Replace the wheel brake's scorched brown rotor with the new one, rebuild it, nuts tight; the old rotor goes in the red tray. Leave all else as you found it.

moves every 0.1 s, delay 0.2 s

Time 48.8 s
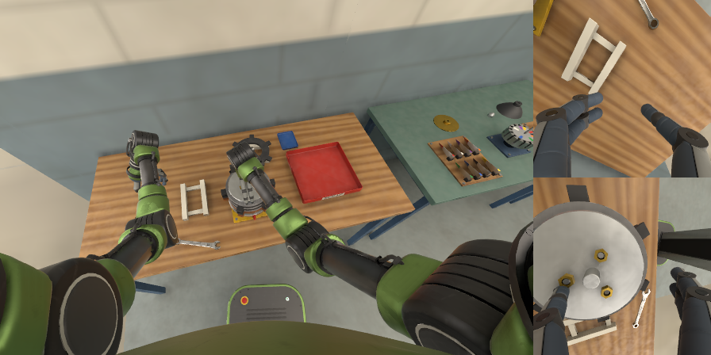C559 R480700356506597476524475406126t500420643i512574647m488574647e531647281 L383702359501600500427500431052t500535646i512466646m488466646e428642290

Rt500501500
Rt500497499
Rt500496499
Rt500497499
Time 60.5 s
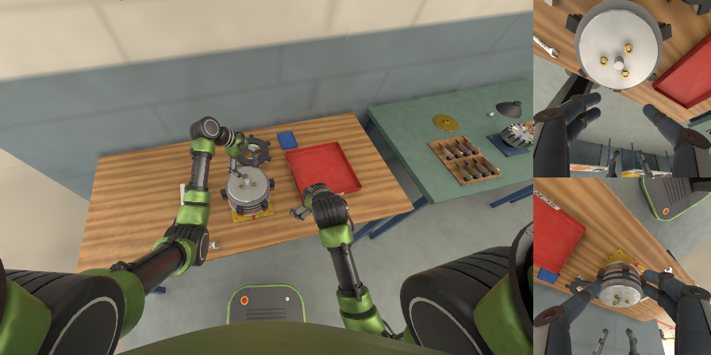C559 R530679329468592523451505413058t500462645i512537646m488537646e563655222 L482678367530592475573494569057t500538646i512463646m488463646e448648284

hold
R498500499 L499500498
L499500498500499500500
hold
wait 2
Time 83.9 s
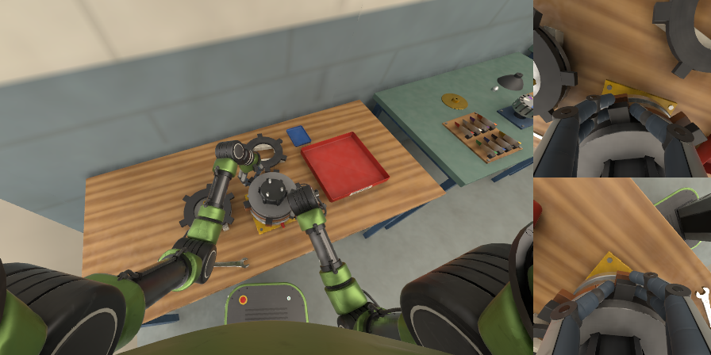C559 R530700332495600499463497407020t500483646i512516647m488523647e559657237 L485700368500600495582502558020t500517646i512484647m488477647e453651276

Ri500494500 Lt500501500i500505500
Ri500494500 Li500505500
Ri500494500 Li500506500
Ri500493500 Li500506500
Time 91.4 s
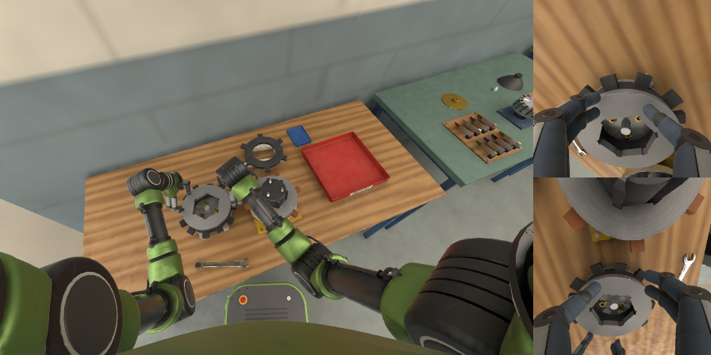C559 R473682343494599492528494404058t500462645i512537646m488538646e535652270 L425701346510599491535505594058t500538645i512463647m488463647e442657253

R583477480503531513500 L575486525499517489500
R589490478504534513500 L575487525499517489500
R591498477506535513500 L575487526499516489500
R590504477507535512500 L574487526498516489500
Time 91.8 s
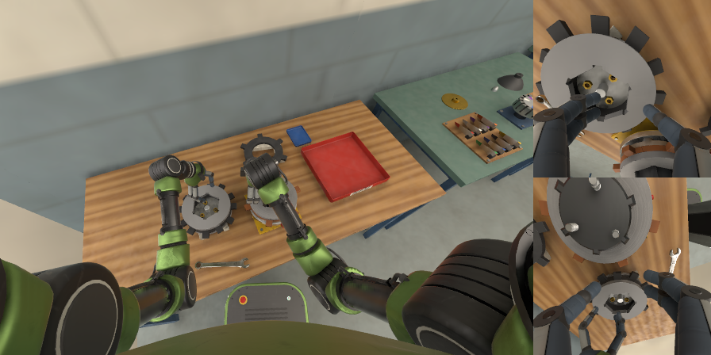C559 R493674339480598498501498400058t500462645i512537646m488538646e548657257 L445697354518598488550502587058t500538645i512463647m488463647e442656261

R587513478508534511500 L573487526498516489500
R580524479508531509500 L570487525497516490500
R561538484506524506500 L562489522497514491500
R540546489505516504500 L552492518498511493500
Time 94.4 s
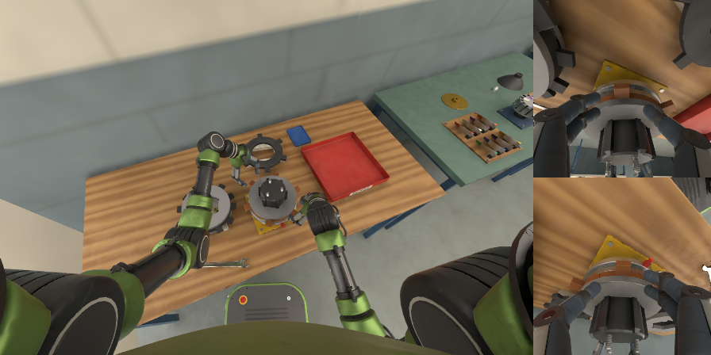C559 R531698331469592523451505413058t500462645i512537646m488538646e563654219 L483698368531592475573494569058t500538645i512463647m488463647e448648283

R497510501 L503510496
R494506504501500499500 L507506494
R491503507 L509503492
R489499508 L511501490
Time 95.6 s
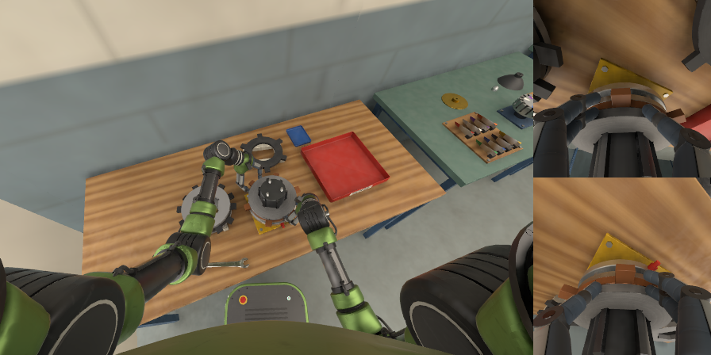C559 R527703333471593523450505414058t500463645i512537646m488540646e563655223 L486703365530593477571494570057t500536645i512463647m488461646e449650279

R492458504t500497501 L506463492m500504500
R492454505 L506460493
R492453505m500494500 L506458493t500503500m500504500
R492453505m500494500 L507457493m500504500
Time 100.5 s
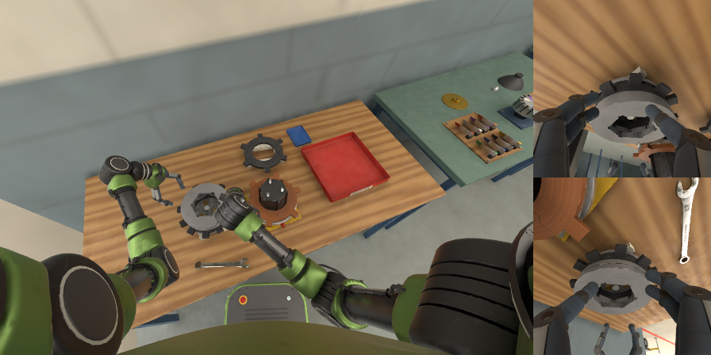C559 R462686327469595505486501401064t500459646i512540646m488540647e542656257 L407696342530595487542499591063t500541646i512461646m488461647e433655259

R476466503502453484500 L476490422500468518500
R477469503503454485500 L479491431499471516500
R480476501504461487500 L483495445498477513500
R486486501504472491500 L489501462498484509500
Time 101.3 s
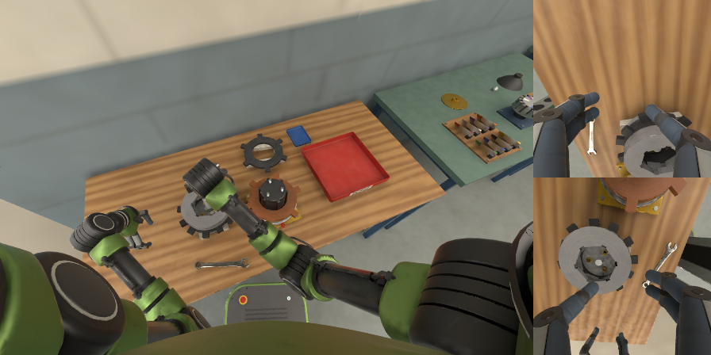C559 R450671329499600495562497422064t500459646i512540646m488540647e525649270 L394693306505600498489502599063t500541646i512461646m488461647e456657233

R501499499 L501500499
hold
hold
hold
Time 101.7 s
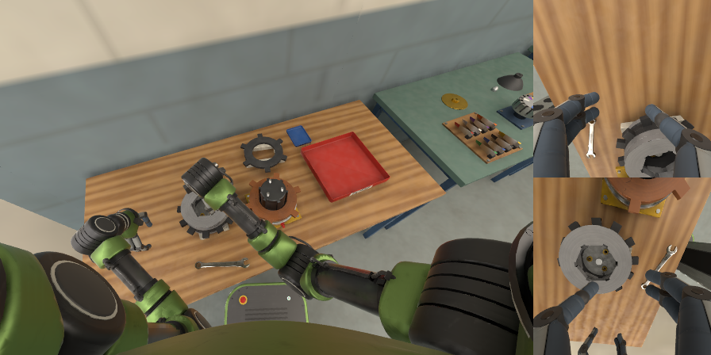C559 R450671329499600495563497422064t500459646i512540646m488540647e525649270 L394693305504600498489503599063t500541646i512461646m488461647e456657233

hold
R502499499 L502499499
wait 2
R502500499 B501498500
B503491500
B507481500
B511470500
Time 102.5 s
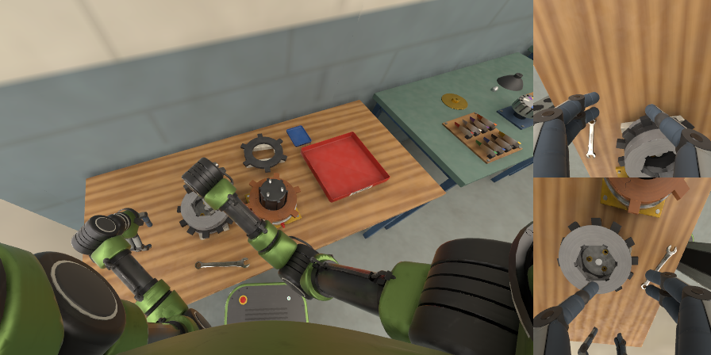C559 R451671329499600495563497422064t500459646i512540646m488540647e526649270 L394693305505600498489502599063t500541646i512461646m488461647e458657233

B514460499
B517452499
R503499500 B519446499
B522441499
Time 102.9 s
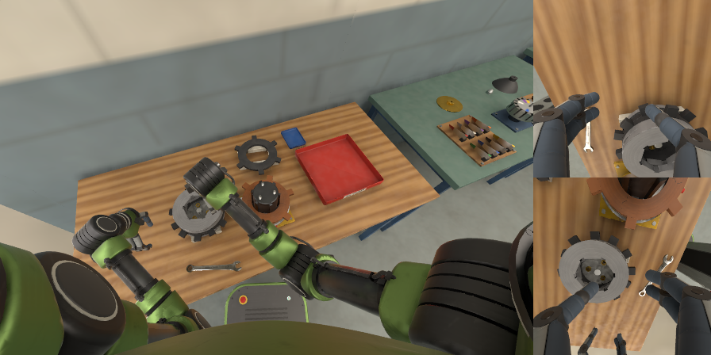C559 R452671329499600495563497422064t500459646i512540646m488540647e530650271 L396693305505600498489503599063t500541646i512461646m488461647e461657234

B523437499
B524435499
B523434499
B523435499
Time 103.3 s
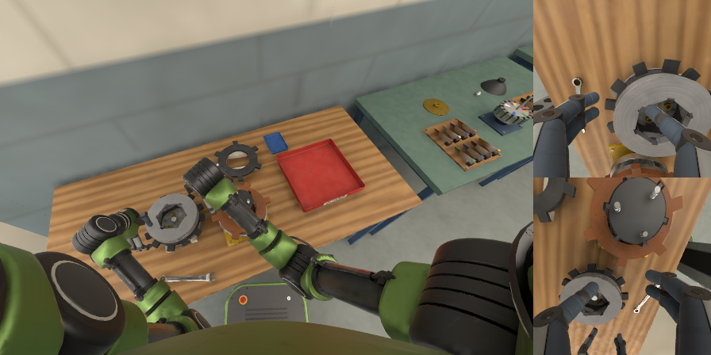C559 R451671329499600495563497422064t500459646i512540646m488540647e529649271 L394693305504600498489503599063t500541646i512461646m488461647e460657234

B522439499
B520444499
B518450500
B516457500
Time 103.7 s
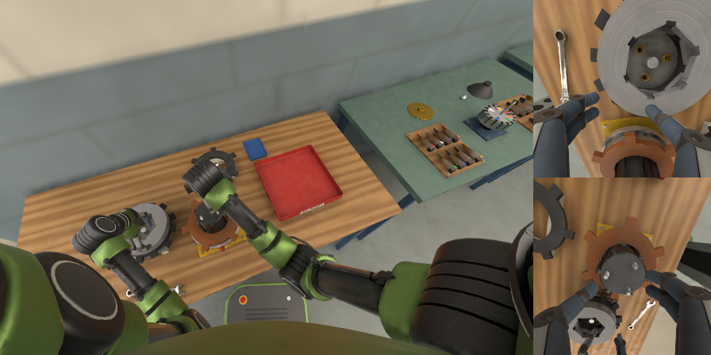C559 R450671328499600495563497422064t500459646i512540646m488540647e527649270 L394693305504600498489503599063t500541646i512461647m488461647e458657233

B513466500
B508475499
B505485500
hold
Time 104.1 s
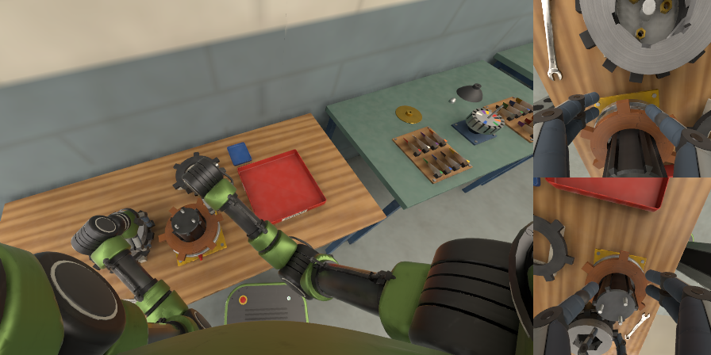C559 R450671328499600495563497422064t500459646i512540646m488540647e524649269 L393693305504600498489503599063t500541646i512461647m488461647e455657232

hold
hold
hold
hold
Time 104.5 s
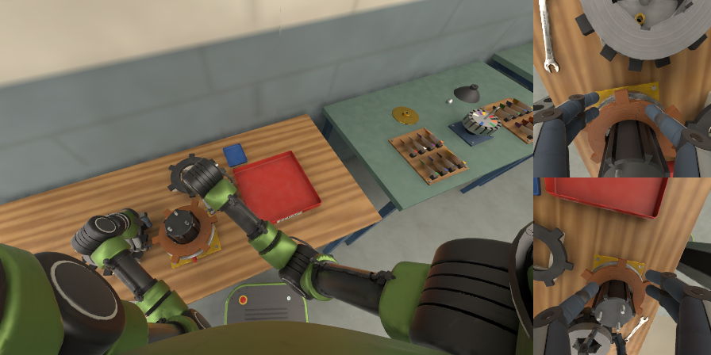C559 R451671329499600495563497422064t500459646i512540646m488540647e525649270 L394693305504600498489502599063t500541646i512461646m488461647e457657233

hold
hold
hold
hold
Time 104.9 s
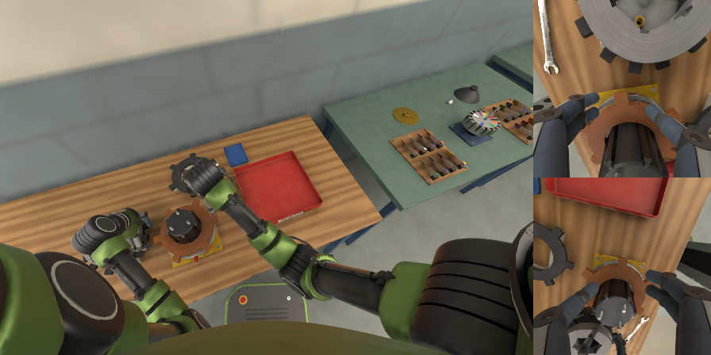C559 R451671329499600495563497422064t500459646i512540646m488540647e525649269 L394693305504600498489503599063t500541646i512461646m488461647e456657232

R500506499 L500500499
R501514499 L501501499
R502529498 L501502499
R502541498 L502503498
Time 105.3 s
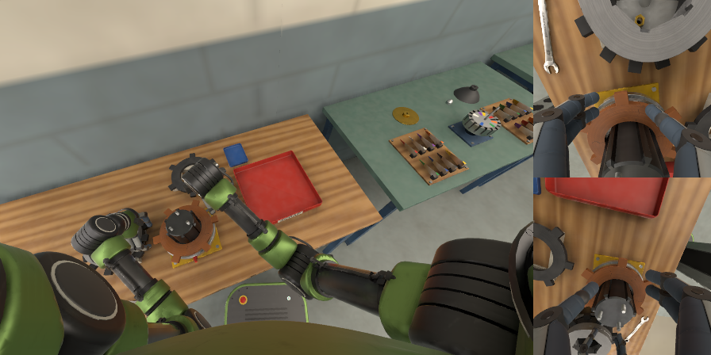C559 R451672329499600495563497422064t500459646i512540646m488540647e526650269 L394693305504600498489503599063t500541646i512461646m488461647e457657233

R501551497 L501504498
R501554497 L501504497
R501546497 L500504498
R501534498 L500503498
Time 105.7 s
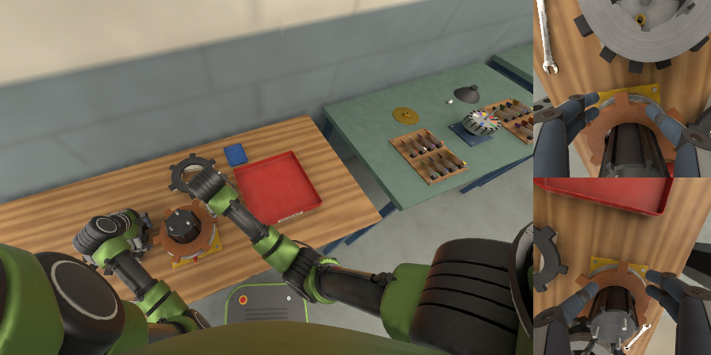C559 R450687328499600495563496422064t500459646i512540646m488540647e528651267 L394695305504600498489503599063t500541646i512461646m488461647e457657232

R501519499
hold
hold
hold
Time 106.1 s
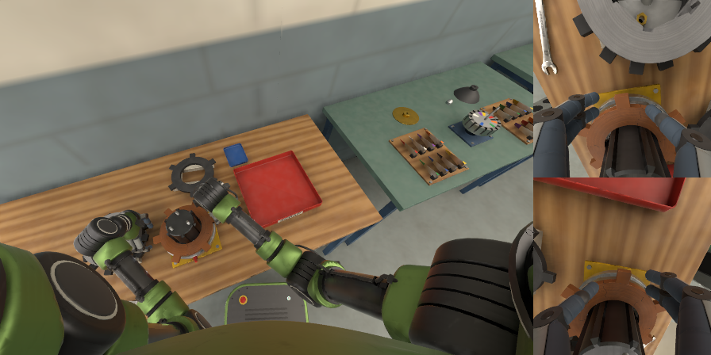C559 R450695328499600495563497422064t500459646i512540646m488540647e530652265 L394696305504600498489503599063t500541646i512461646m488461647e457657232

hold
R501504498t500504500i500496501m500496500 L502504500499501500500t500496500i500504500m500504500
R501510498500501501500t500505500i500495501m500495500 L502510500t500495500i500505500m500505500
R500520497t500505500m500495500 L503520501t500495500i500505500m500505500
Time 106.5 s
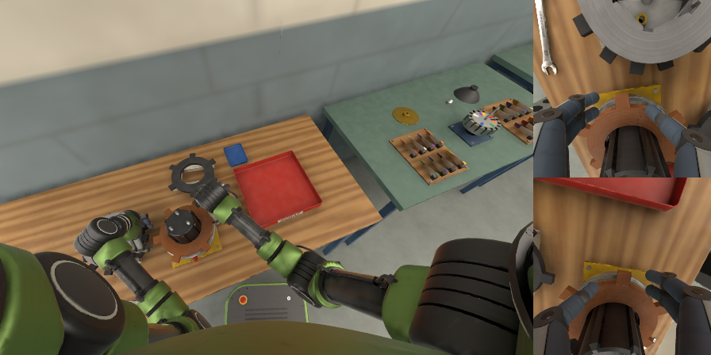C559 R451696328499600495563497422063t500459646i512539646m488539647e530652265 L394696305504600498489503599062t500540646i512461647m488461647e457657232

R499527497t500505500i500495500m500495500 L504527502500501500500t500495500i500505500m500505500
R499527497t500505500i500495500m500495500 L505527502500501500500t500495500i500505500m500505500
R498522497t500505500i500495500m500495500 L505522502t500495500i500505500m500505500
R499513498t500505500i500495500m500495500 L504513500t500495500i500505500m500506500
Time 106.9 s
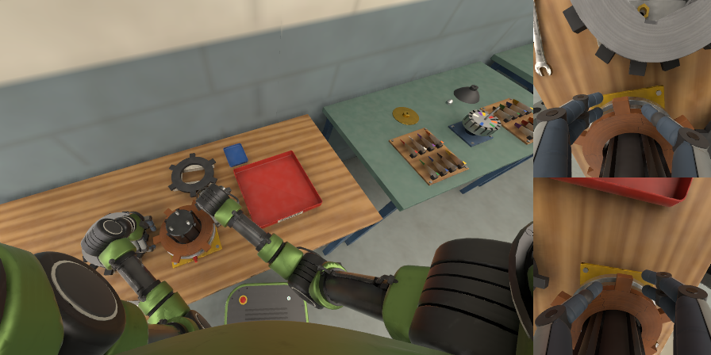C559 R450703327499600495562497422050t500466646i512533647m488533647e531653265 L395703305505600497490504599049t500534646i512467647m488468647e457657231

Rt500505500i500494500m500495500 Lt500495500i500505500m500506500
Rt500506500i500494500m500495500 L502502499t500494500i500505500m500506500
Rt500506500i500494500m500495500 Lt500494500i500505500m500506500
Rt500506500i500494500m500495500 Lt500494500i500505500m500506500
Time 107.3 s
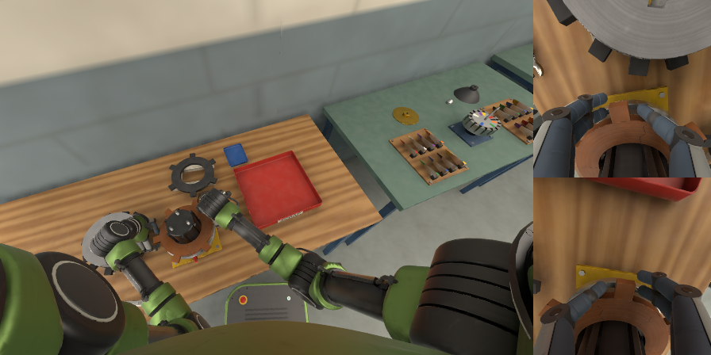C559 R450707327499600495562497422038t500472646i512527647m488527647e531653264 L396707306505600497491504600037t500528646i512473647m488474647e458657231

Rt500506500i500494500m500495500 Lt500494500i500505500m500506500
Rt500506500i500494500m500495500 Lt500494500i500505500m500506500
Rt500506500i500494500m500495500 Lt500494500i500505500m500501500
Rt500506500i500494500m500495500 Lt500494500i500505500m500500499
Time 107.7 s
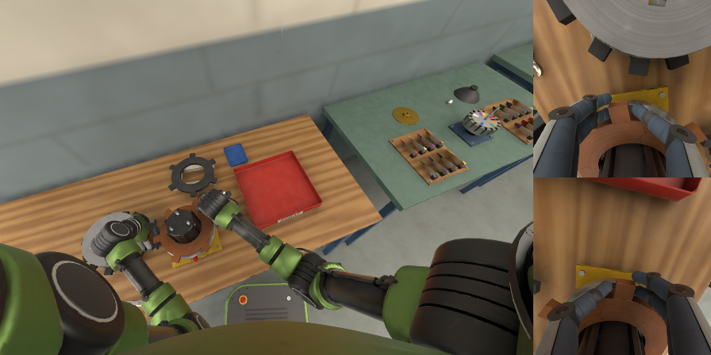C559 R450707327498600495562497422025t500479646i512520647m488522647e531653265 L396707306505600497491504600024t500521646i512479647m488479647e458656231

Rt500506500i500494500m500501500 Lt500499500i500505500
Rt500500499i500494500m500501500 Li500505500
Ri500494499 Li500505500
Ri500494499 Li500506500
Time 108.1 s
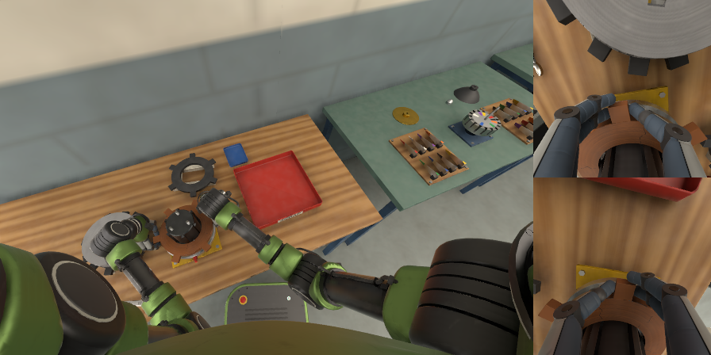C559 R450707327498600495562497422018t500483646i512514647m488522647e531653264 L396707306505600497491504600020t500518646i512484647m488478647e458656231

Ri500494499 Li500506500
R500499499i500494499 Li500506499
Li500507499
Rt500505498i500496498m500495498 Li500507499
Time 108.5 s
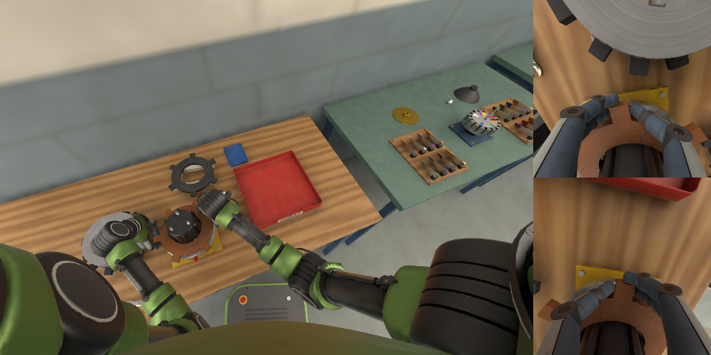C559 R450707327499600495562497422017t500481645i512509647m488522647e531653265 L395707306504600497491504600018t500519646i512488648m488479647e458656231

Rt500515494i500488494m500487495 Li500507499
Rt500524488i500481490m500480492 Lt500493497i500506497m500504499
Rt500525488i500481490m500479492 Lt500482492i500513493m500512496
Ri500484492m500478491 Lt500474487i500520489m500519493
Rt500522489i500486493 Lt500474487i500520490m500521492
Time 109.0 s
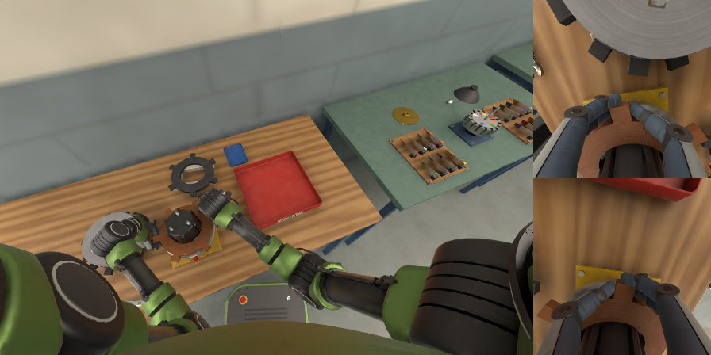C559 R450707327499600495562497422010t500485644i512504644m488520646e531653264 L395707306504600497491504599014t500517645i512492647m488480646e458657231

Ri500487493m500477491 Lt500476488i500517491m500522491
Li500515492m500523491
Li500514493
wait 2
R500495499499500500500 L502495500500500500500
R500491499 L502491500499500500500
R500482499 L501482500
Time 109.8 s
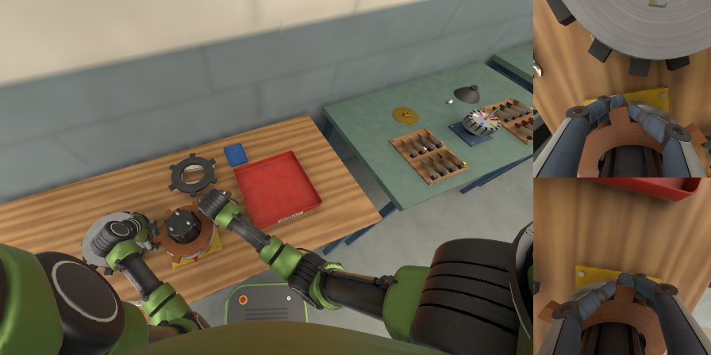C559 R450707327499600495562496422009t500485644i512503644m488520646e531652264 L395707305505600496491504599010t500515644i512495645m488480646e458656231

R499472499499501500500 L501473500
R499463499i500488494 L501463500
R500457499 L502457500m500524489
R500454499 L502454500
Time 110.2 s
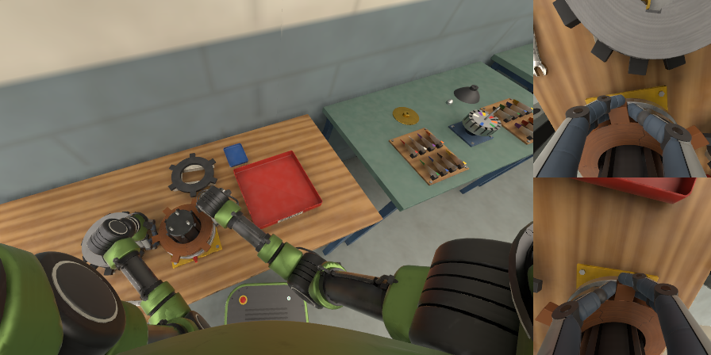C559 R450702327499600494562495422009t500486643i512503644m488520646e530652265 L395702305504600495491505599010t500514644i512495645m488479646e457657231

R500452499 L502453499
R500452499 L502453499
R500452499 L502452500i500513494
R502451500m500476490 L503451501
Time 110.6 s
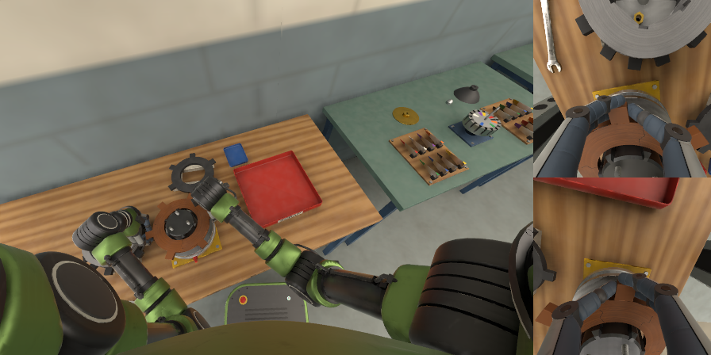C559 R450687327499600493561495421009t500486643i512504644m488521646e528651266 L395687306504600496491505599010t500514644i512495645m488479646e454657234

R507452501500501501500 L507453505500502499500
R525464508500505501500 L523465519500506500500
R546479515500510500500 L541479536500511500500
R563493522500514500500 L557492550500514500500
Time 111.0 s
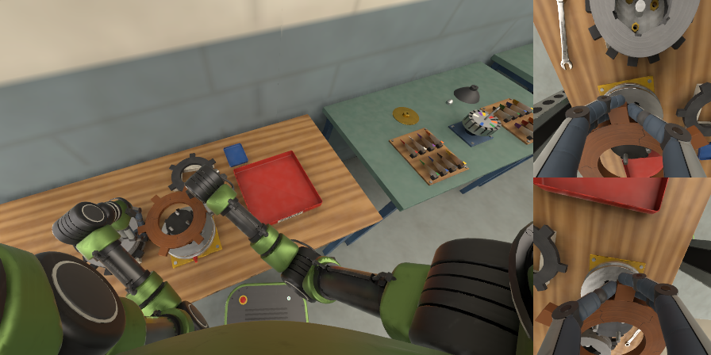C559 R452673328499600494560496420009t500486643i512504644m488521646e527650269 L397673307505600496493505600010t500514644i512495645m488479646e450658238

R572500525500517500500i500489495 L565500558500517499500
R575504526500518500500 L569503561500517499500
R574505526500518500500 L570505561500518499500
R573505525500518500500 L571505561501518499500
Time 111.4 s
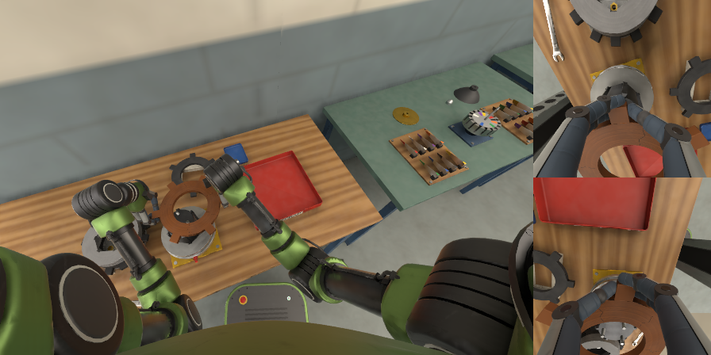C559 R472672335498600494547495412009t500486643i512504645m488521646e536653267 L415672324503600494509506599010t500514644i512495645m488479646e445658243

R572505525500518500500 L571505561501518499500
R572505525500518500500 L573505561501517499500t500478489m500525489
R572505525500518500500 L574505562501517499500
R571506526500518500500m500475489 L575505562501517499500
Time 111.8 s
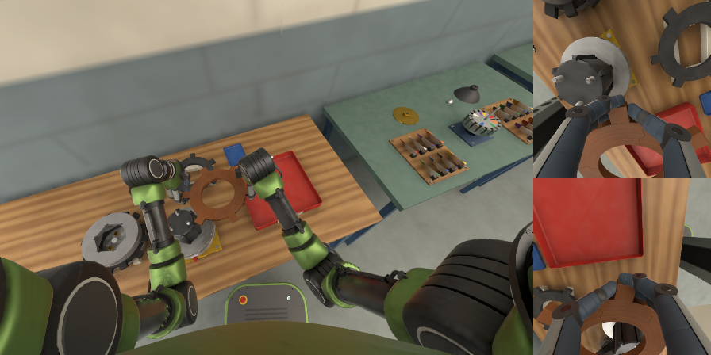C559 R492674343497600494531495405009t500486643i512504645m488521646e544655265 L434674342503600493526506596010t500514644i512495645m488479646e443657255

R570507526501518500500 L576506561501518499500i500512495
R568510526501517500500 L576509561501518499500
R566515525501517499500 L575514559501518499500
R561524524500516499500 L572524556501516499500
